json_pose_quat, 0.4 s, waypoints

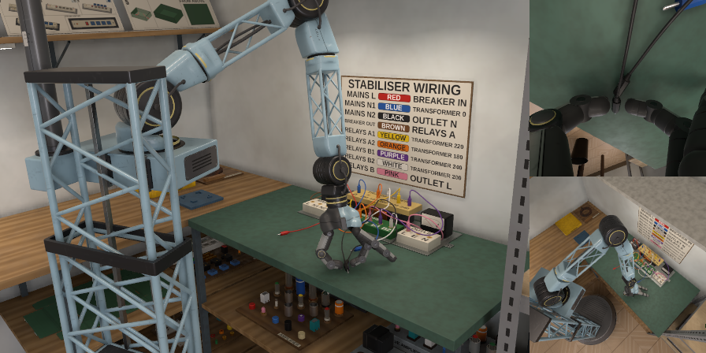R 350 -406 851, -11 -19 -97, 50 -86 11, 19, tips 0 -22 158, 30 122 160, 0 20 160, -30 124 158. Camera -857 -792 1505, 85 45 -29, 45 -89 -5
{"arm": {"position": [0.350, -0.406, 0.851], "rotation": [0.079, 0.961, 0.253, -0.080], "gripper": 0.019, "thumb": [0.000, -0.022, 0.158], "index": [0.030, 0.122, 0.160], "middle": [0.000, 0.020, 0.160], "ring": [-0.030, 0.124, 0.158]}}

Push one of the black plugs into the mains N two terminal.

{"arm": {"gripper": 0.007, "thumb": [0.000, -0.017, 0.158], "index": [0.030, 0.125, 0.156], "middle": [0.000, 0.012, 0.160], "ring": [-0.030, 0.125, 0.157]}}
